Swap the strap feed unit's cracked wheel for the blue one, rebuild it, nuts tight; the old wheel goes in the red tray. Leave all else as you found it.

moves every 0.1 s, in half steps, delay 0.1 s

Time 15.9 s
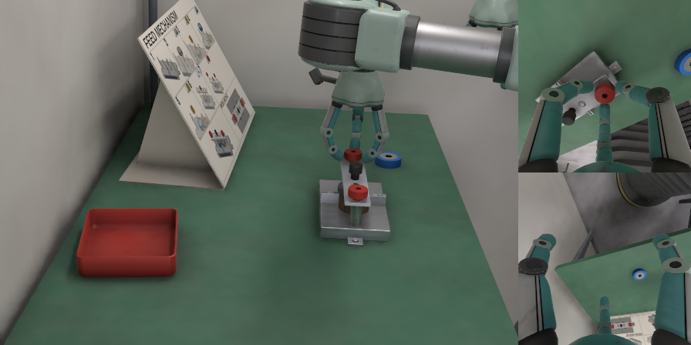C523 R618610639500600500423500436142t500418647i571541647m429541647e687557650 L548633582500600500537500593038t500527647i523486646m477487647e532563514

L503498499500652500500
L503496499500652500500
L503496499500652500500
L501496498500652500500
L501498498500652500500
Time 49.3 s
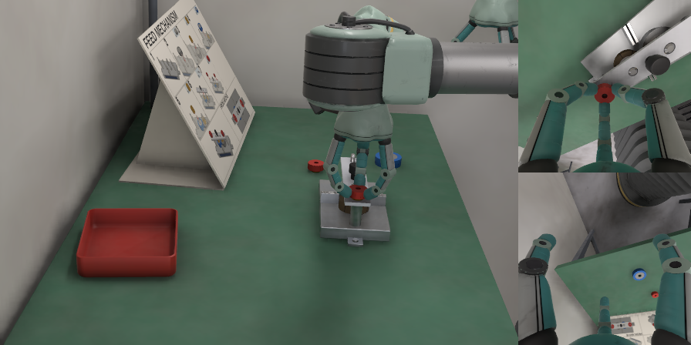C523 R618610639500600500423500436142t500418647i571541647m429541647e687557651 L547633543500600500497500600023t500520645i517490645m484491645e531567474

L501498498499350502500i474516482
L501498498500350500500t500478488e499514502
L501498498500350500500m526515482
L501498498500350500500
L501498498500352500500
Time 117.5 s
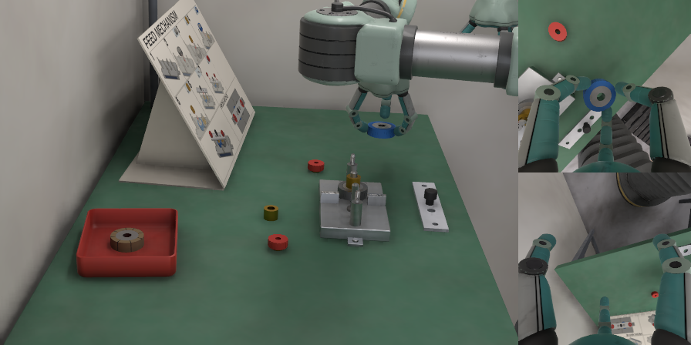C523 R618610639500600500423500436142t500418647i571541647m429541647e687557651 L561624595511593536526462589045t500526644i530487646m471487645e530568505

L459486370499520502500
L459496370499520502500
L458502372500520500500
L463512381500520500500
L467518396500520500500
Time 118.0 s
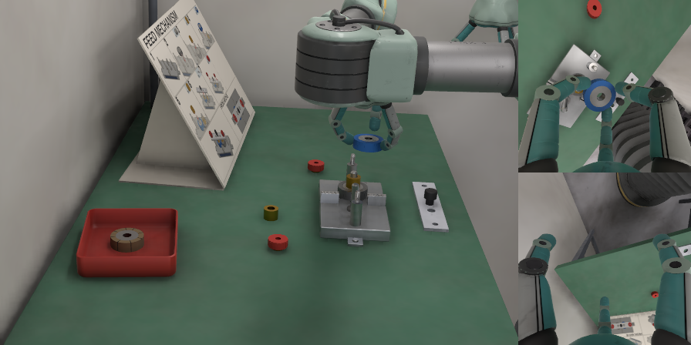C523 R618610639500600500423500436142t500418647i571541647m429541647e687557651 L552623570515593535538462584045t500526644i530487646m471487645e531568477

L477526423500518500500
L485528447500516500500
L494528471
L498524486500506500500
L500516496
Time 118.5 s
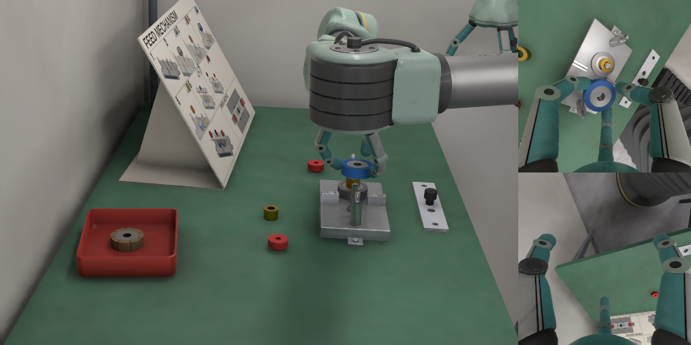C523 R618610639500600500423500436142t500418647i571541647m429541647e687557651 L548628557519592533547462580045t500526644i530487646m471487645e533570467

hold
hold
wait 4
L504494502
hold
hold
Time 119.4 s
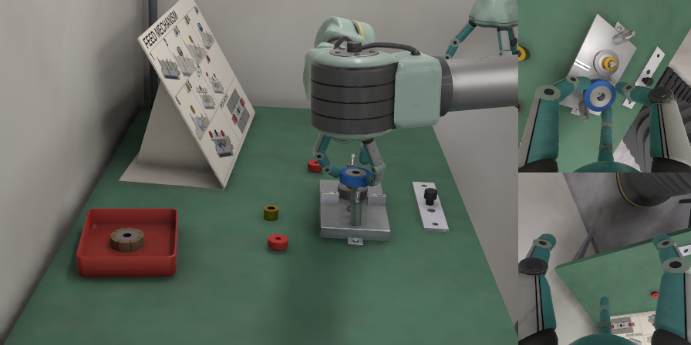C523 R618610639500600500423500436142t500418647i571541647m429541647e687557651 L547630557519592533547462579045t500526644i530487646m471487645e533570467

hold
L504496500
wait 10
L504500502
L504504502
L504508502
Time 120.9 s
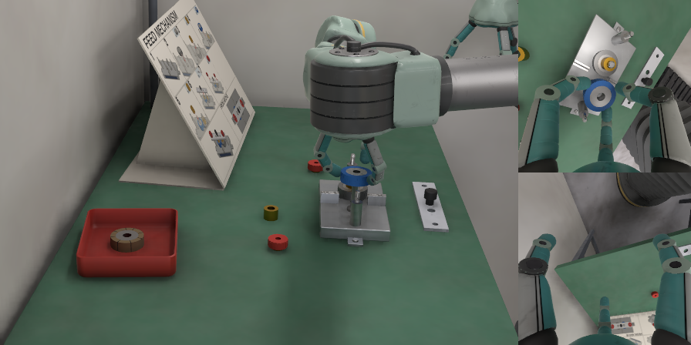C523 R618610639500600500423500436142t500418647i571541647m429541647e687557651 L548631557519592533547462579045t500526644i530487646m471487645e533570467

L503510499
L503512499
L503512499
L503512499
L504512500
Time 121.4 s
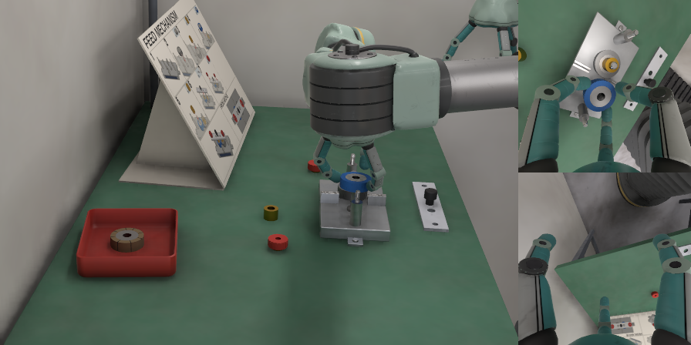C523 R618610639500600500423500436142t500418647i571541647m429541647e687557651 L548633557519592533548462579045t500526644i530487646m471487645e533572467

L504512500
L503512499
L503512499
L503512499
L503512499e498500510
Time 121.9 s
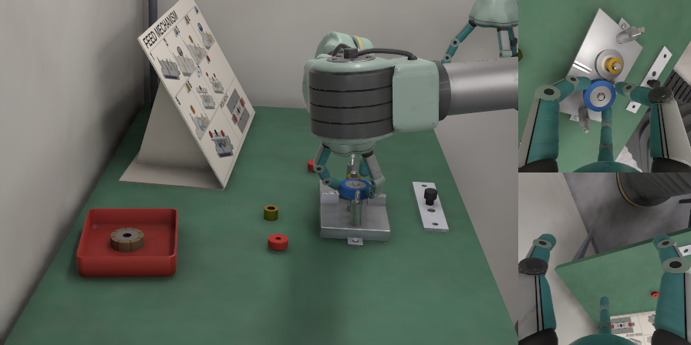C523 R618610639500600500423500436142t500418647i571541647m429541647e687557651 L548637557519592533547462579045t500526644i530487646m471487645e533573467

L503512499
L502510501
L504512500
L504512500
L504512500
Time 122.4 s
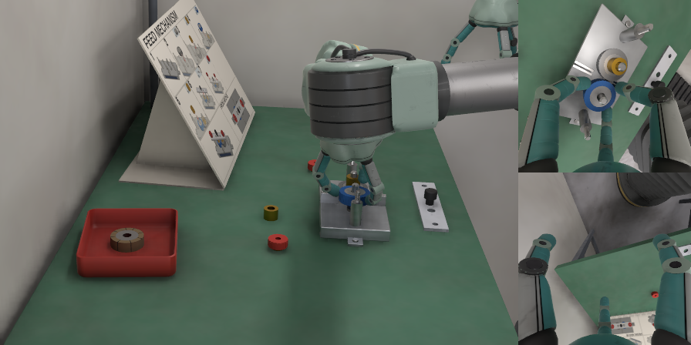C523 R618610639500600500423500436142t500418647i571541647m429541647e687557651 L548640557519592533547462579045t500526644i530487646m471487645e533573468

L503512499
L503512499
L503508499
hold
hold
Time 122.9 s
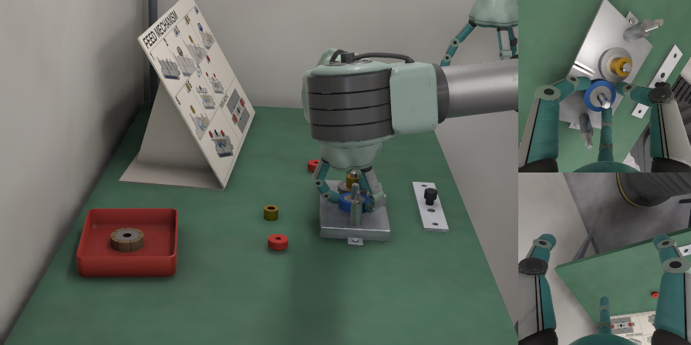C523 R618610639500600500423500436142t500418647i571541647m429541647e687557651 L548642557519592533547462579045t500526644i530487646m471488645e533574468

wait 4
Lt500501500i489502497m510502497
L503494499t500506501i495499499m504499499
L503492499t500515502i504494500m495493501
Lt500518502i509491501m490491501
L503492499i509492501m490491501
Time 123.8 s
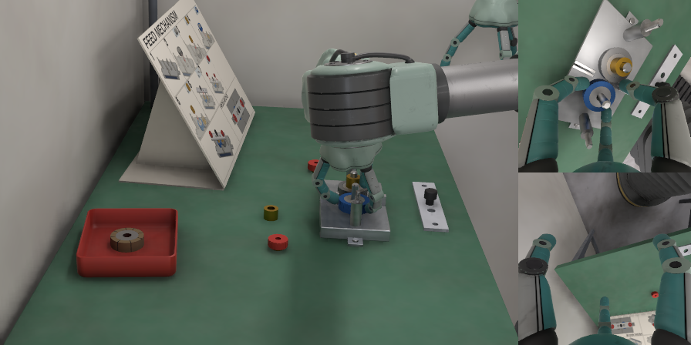C523 R618610639500600500423500436142t500418647i571541647m429541647e687557651 L548642557519592533547462579061t500539646i534482646m467482646e533574468

Lm494495500
L502494501i502498500
hold
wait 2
L504480500
L504462500
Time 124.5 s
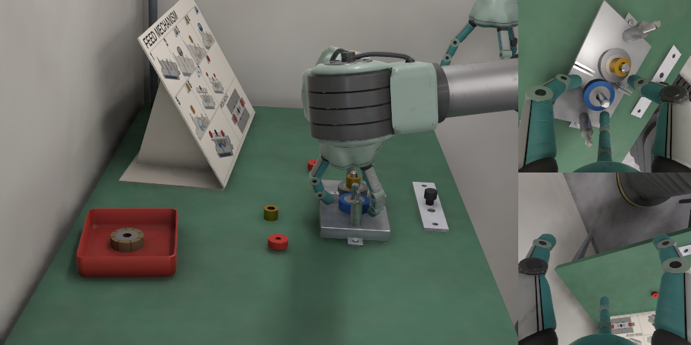C523 R618610639500600500423500436142t500418647i571541647m429541647e687557651 L548641557519592533547462579075t500545646i539477647m461477646e533574468

L503436499
L498418499499500502500t500496500i496502500m504502500
L480412500494500504500t500488500i490506500m510506500
L459418498489500506500t500488500i490506500m510506500
L432440499485500508500t500488500i489507500m510506500
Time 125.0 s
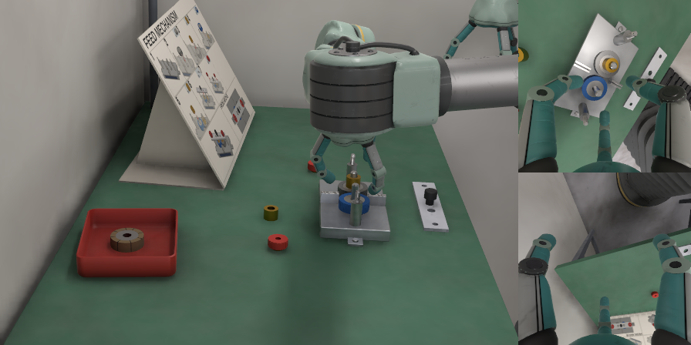C523 R618610639500600500423500436142t500418647i571541647m429541647e687557651 L546629557518593532548463580061t500538647i533480647m466481646e533569468

L414462499481500511500t500499500i498502499m502501500
L403486499479500512500t500495499i493504498m506503499
L402504498476500513500t500496500i496502500m504502500
L403522499476500513500
L410538498476500513500t500499500i499501500
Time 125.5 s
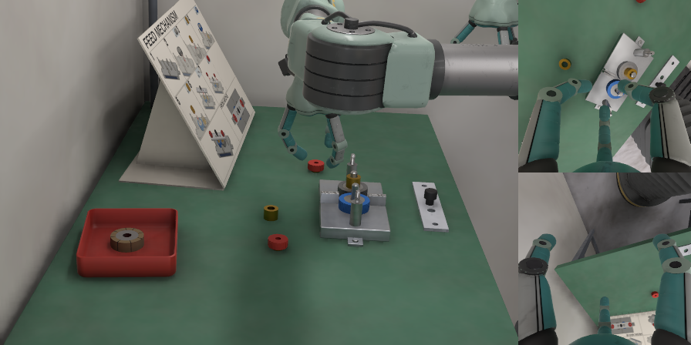C523 R618610639500600500423500436142t500418647i571541647m429541647e687557651 L528624557511597519550478584041t500528646i524486646m475485646e531565476

L423556499476500513500t500495499i493504498m507504498e491502562
L439570498478500514500t500498499i498501499m502501499e492508565
L461572499478500514500t500495499i494503498m506503498
L480564500481500511500t500502501i503498501m498499501
L494540499487500509500
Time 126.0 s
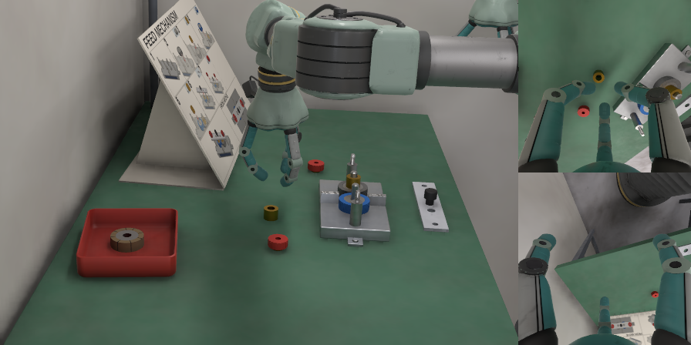C523 R618611639500600500423500436142t500418647i571541647m429541647e687557651 L514636556503600504551495586030t500524645i519489645m480488645e530566487

hold
L503504499m498499501
hold
hold
hold
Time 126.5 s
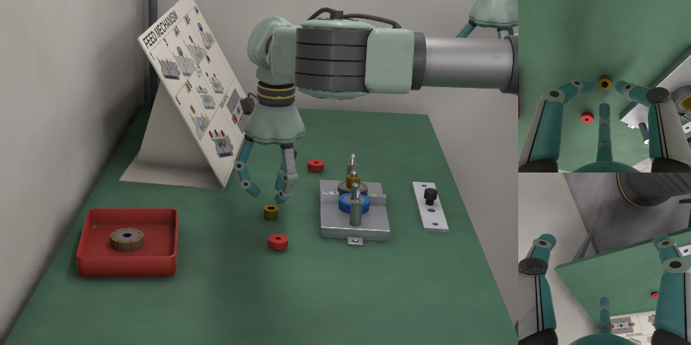C523 R618610639500600500423500436142t500418647i571541647m429541647e687557651 L513640556500600500551500586037t500527647i523487646m477487647e530567489

L502508501
L503518499
L503528499
L503532499
L503530499
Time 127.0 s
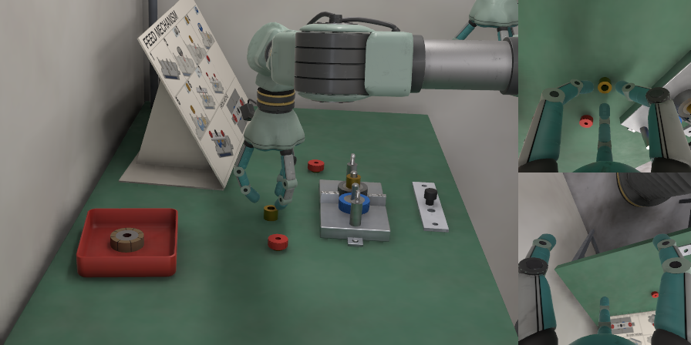C523 R618610639500600500423500436142t500418647i571541647m429541647e687557651 L513644556500600500551500586037t500527647i523487646m477487647e530569489

L503524499t500496500i497502500m504502500
L503518499t500488500i490506500m510506500
L503514499t500491500i493504500m507504500
Lt500496498i495503498m506503497
Lt500492496i489506495m511507494
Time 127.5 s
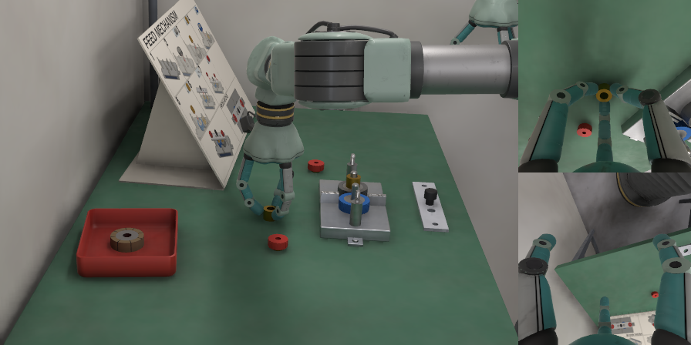C523 R618610639500600500423500436142t500418647i571541647m429541647e687557651 L513649556500600500551500586021t500518646i516490646m484491646e530571490

Lt500487494i484509491m516510491
hold
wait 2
L504488500
L504476500
L504460500
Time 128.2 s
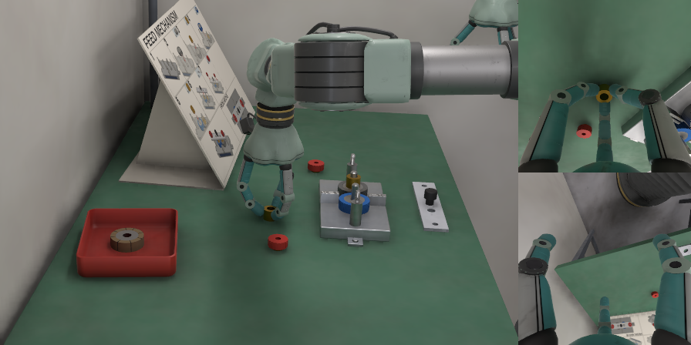C523 R618610639500600500423500436142t500418647i571541647m429541647e687557651 L513649556500600500551500586018t500516646i515491645m485492645e530571490

L509444500500502500500
L524424500
L544408501
L568408501500502500500
L588416501
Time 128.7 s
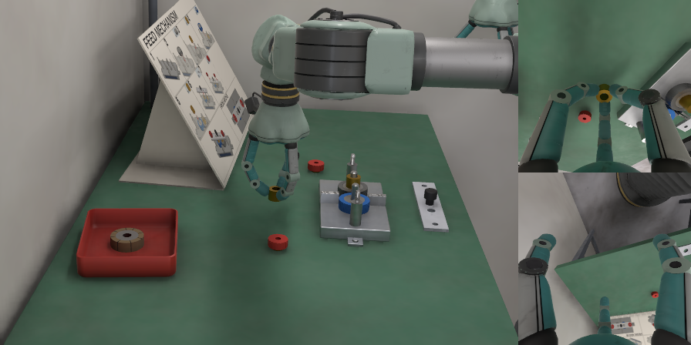C523 R618610639500600500423500436142t500418647i571541647m429541647e687557651 L517636556500600500552500585018t500516646i515491645m485492645e530564487

L604436500500502500500
L613454500
L614476498500502500500
L606494499
L587510499
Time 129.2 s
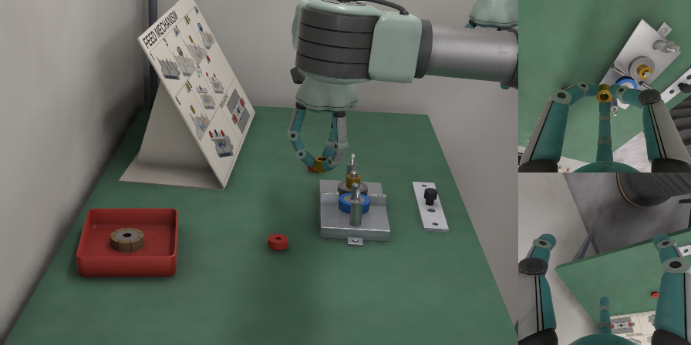C523 R618610639500600500423500436142t500418647i571541647m429541647e687557651 L537626556499600500553500585018t500516646i515491645m485492645e530561486

L562520500499502497500
L536524499
L518522500
L507516499
Li486509492m515508492
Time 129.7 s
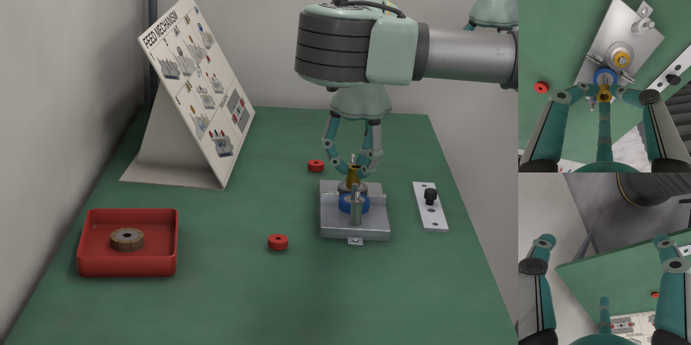C523 R618610639500600500423500436142t500418647i571541647m429541647e687557651 L547630556500600500554500584018t500516646i515491645m485492645e530563488

hold
hold
hold
L504498500
L504500500
L504504500m514509493
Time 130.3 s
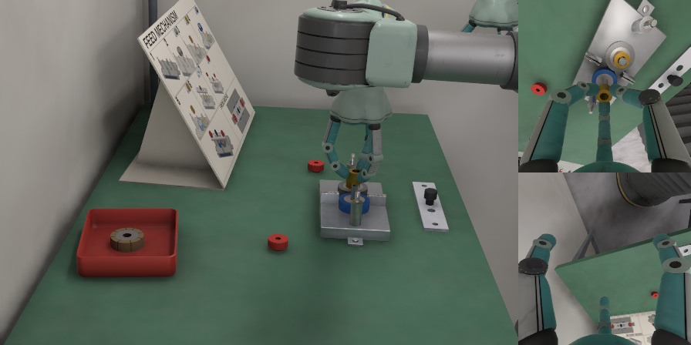C523 R618610639500600500423500436142t500418647i571541647m429541647e687557651 L547631556501600500554500584018t500516646i516492645m486491645e530564488

L504508500
L504510500
L503512499
L503512499
L503512499
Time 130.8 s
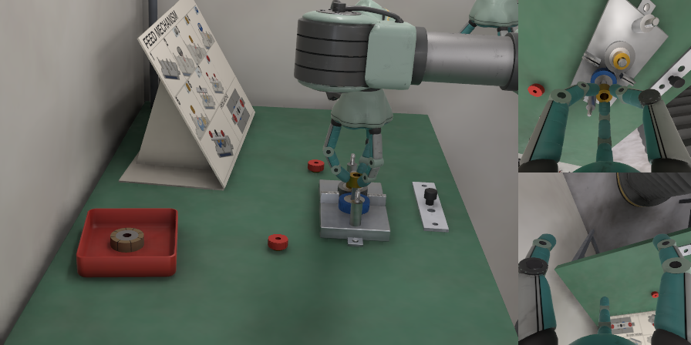C523 R618610639500600500423500436142t500418647i571541647m429541647e687557651 L547633556501600500554500584018t500516646i515492645m486491646e530565489

L503512499
L503512499
L503512499
L503512499
L503512499
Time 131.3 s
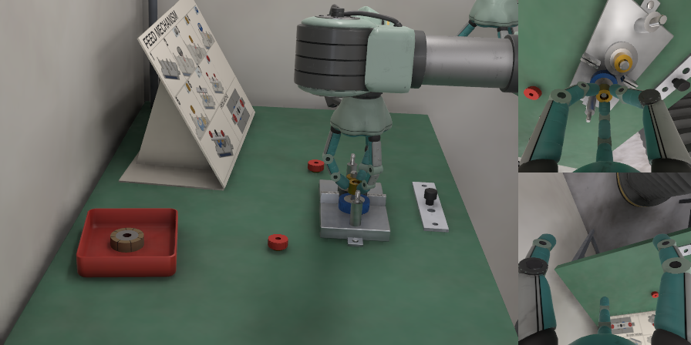C523 R618610639500600500423500436142t500418647i571541647m429541647e687557651 L547636556501600500554500584018t500516646i515492645m486491646e530566489

L503512499
L503510499
hold
hold
hold
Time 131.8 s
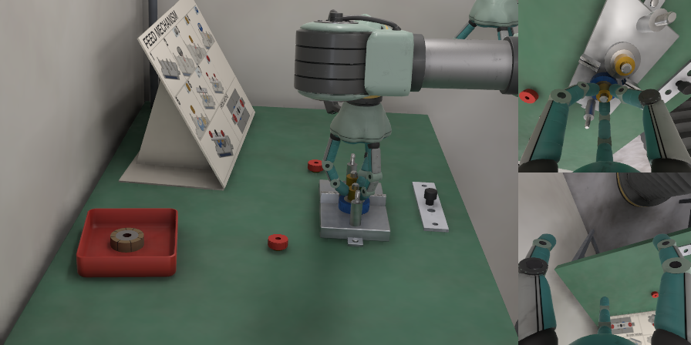C523 R618610639500600500423500436142t500418647i571541647m429541647e687557651 L547639556501600500554500584018t500516646i516492645m486491646e530568489

hold
hold
hold
L501498498i485508492m513510492
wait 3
Lt500492496i490505495m509506495
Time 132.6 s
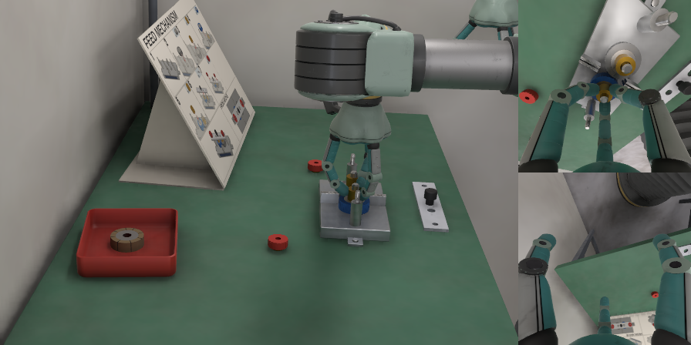C523 R618610639500600500423500436142t500418647i571541647m429541647e687557651 L547639556501600500554500584020t500517646i516491646m484491646e530568489

Lt500498499i498501499m502501499
Lt500501500i501500500m499499500
Lt500502500i502499500m498499500
Lt500503500i503498500m497499500
Lt500506500i505497500m495497500
Lt500507500i506497500m494496500
hold
L502494501i502498501
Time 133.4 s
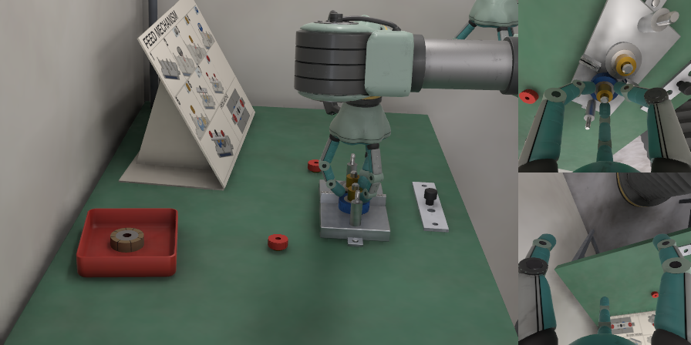C523 R618610639500600500423500436142t500418647i571541647m429541647e687557651 L547639556501600500554500584035t500526646i522488646m478488646e530568489

L502486501i501499501
L502476501
L503460499
L507448499
L523436508501504503500
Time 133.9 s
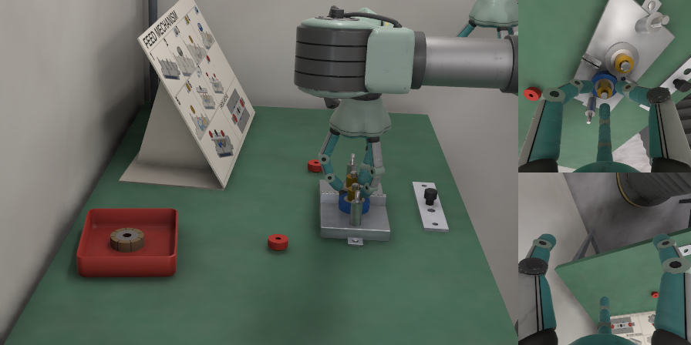C523 R618610639500600500423500436142t500418647i571541647m429541647e687557651 L547634556500600500554500584037t500526646i523487647m477487646e530565489

L542434518499508502500
L567442531500512500500
L583458539500514500500
L595478542500516500500
L599492544500516500500
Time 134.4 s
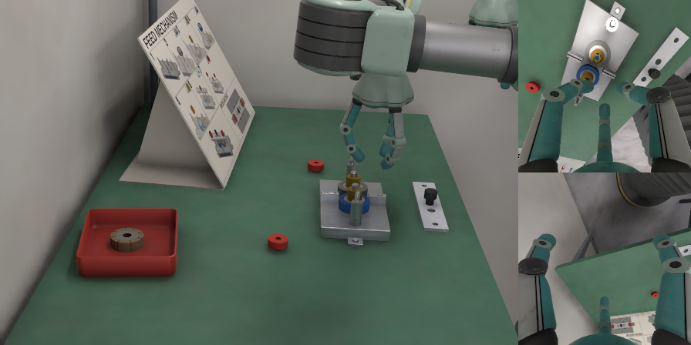C523 R618610639500600500423500436142t500418647i571541647m429541647e687557651 L559625562500600500560500580037t500526646i523487647m477487646e530560498

L599506544500516500500
L597518543500516500500
L590536540500516500500
L581550536501516498500
L559558525501514498500
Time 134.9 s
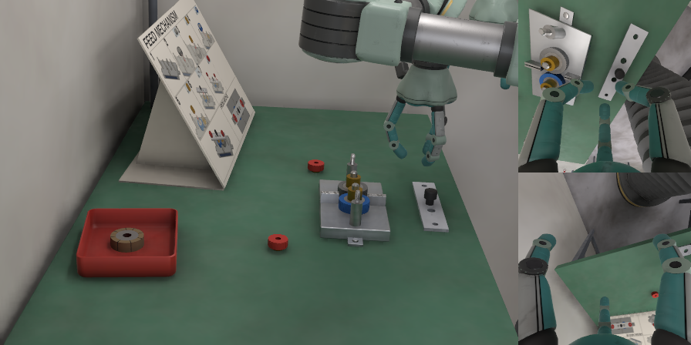C523 R618610639500600500423500436142t500418647i571541647m429541647e687557651 L577629570499600500569501573037t500526646i523487647m477487646e533563517

L537556515501512498500
L517540506500508500500
L507522499500506500500
hold
hold
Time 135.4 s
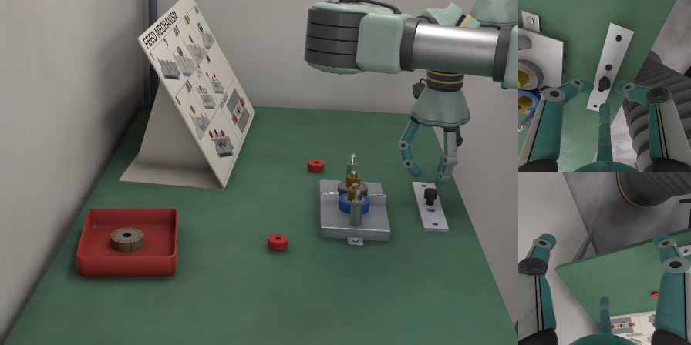C523 R618610639500600500423500436142t500418647i571541647m429541647e687557651 L582637572500600500573500569037t500526646i523487647m477487646e534568522

hold
L503510499
L501520498
L502530496
L502532496
L502530496
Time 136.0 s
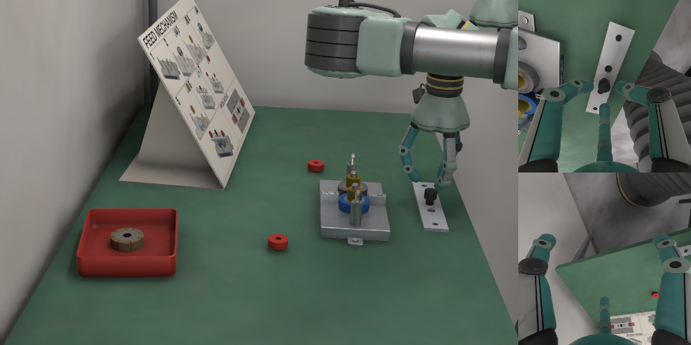C523 R618610639500600500423500436142t500418647i571541647m429541647e687557651 L582641572500600500573500568037t500526646i523487647m477487646e534571522

L501526498t500497500i496502500m503501500
L501520498t500489500i490506500m510505500
L501514498i490506500
L503510499t500499500i497502499m502501500
Lt500493497i489506494m510506495
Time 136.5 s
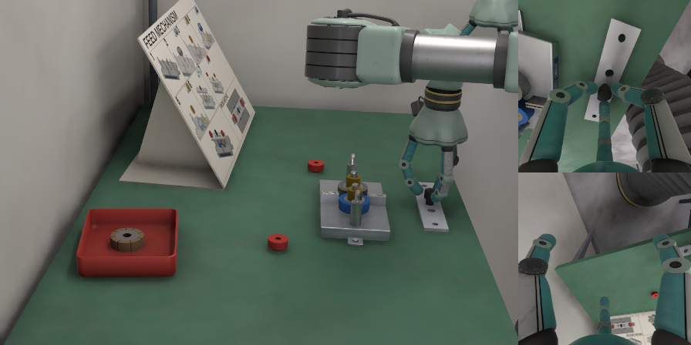C523 R618610639500600500423500436142t500418647i571541647m429541647e687557651 L582645572500600500573500568019t500517646i515491647m484491646e535574522

Lt500485493i481511488m518511489
L501498498
Lt500488494
Li484509491m516509491
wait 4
L502496496
hold
hold
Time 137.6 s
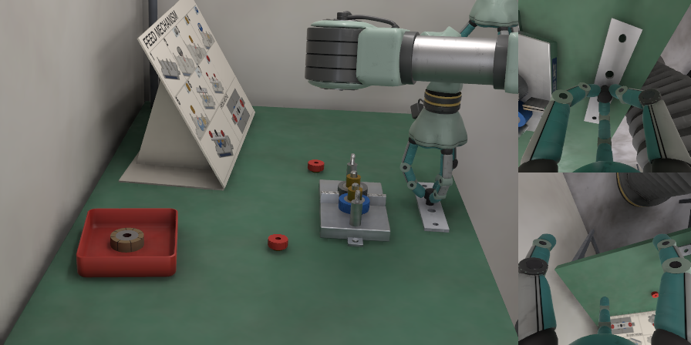C523 R618610639500600500423500436142t500418647i571541647m429541647e687557651 L582646572500600500573500568016t500516646i513492645m486491645e535574522

hold
L501488498
L501476498
L499460497
L497444496
L483422494t500487493i483510489m517510489
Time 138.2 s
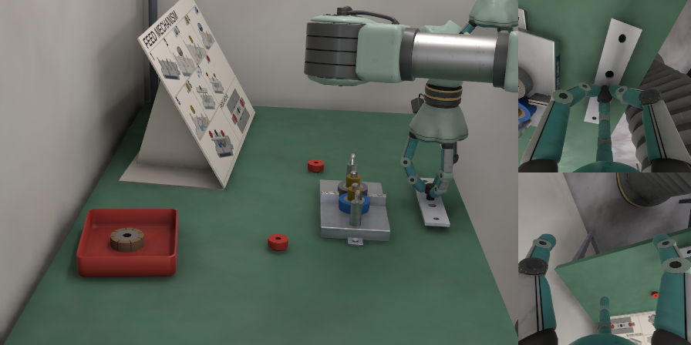C523 R618610639500600500423500436142t500418647i571541647m429541647e687557651 L581641572500600500573500568016t500516646i513492645m486491645e534571521

L468404489500498500500t500485492i480512488m519511488
L440398481t500483490i478513485m522513485
L415404474t500482490i477514484m523513485
L392422467500498500500
L378444463
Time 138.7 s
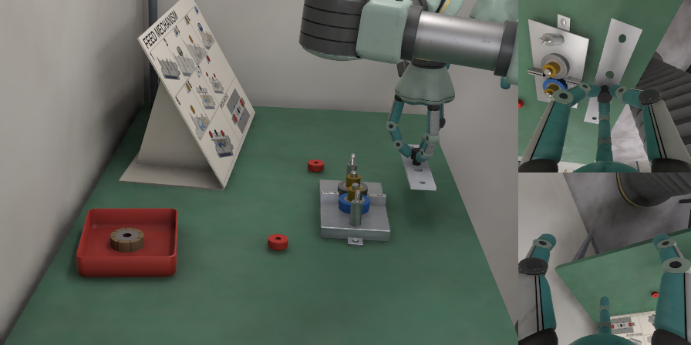C523 R618610639500600500423500436142t500418647i571541647m429541647e687557651 L569624568500600500572500569015t500516645i513492645m486491645e532559509

L383468463
L394488466
L422506474
L445518481
L469524490
